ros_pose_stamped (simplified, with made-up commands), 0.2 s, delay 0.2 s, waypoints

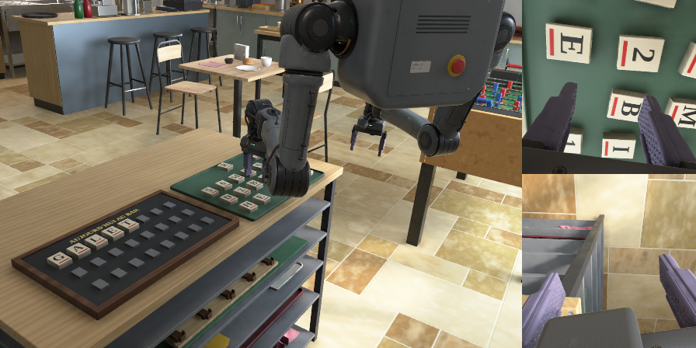R 509 -265 58, 7 0 -100, -67 -74 -5, 94. L 369 226 70, 0 0 -100, 84 54 0, 60. Base. Camera -928 718 688, 85 -33 -41, -34 -94 5
right_pose: {position: {x: 0.5085, y: -0.2648, z: 0.0584}, orientation: {x: -0.932, y: 0.360, z: -0.035, w: 0.011}}
right_gripper: {position: 0.0940}
left_pose: {position: {x: 0.3693, y: 0.2262, z: 0.0703}, orientation: {x: -0.481, y: -0.877, z: 0.001, w: 0.000}}
left_gripper: {position: 0.0604}
base: {forward: 0.0000, left: 0.0000, turn_left: 0.000}

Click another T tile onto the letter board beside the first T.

right_pose: {position: {x: 0.5086, y: -0.2649, z: 0.0584}, orientation: {x: -0.932, y: 0.360, z: -0.034, w: 0.012}}
left_pose: {position: {x: 0.4028, y: 0.1301, z: 0.0698}, orientation: {x: -0.460, y: -0.888, z: 0.000, w: -0.001}}
base: {forward: -0.0002, left: 0.0003, turn_left: 0.000}
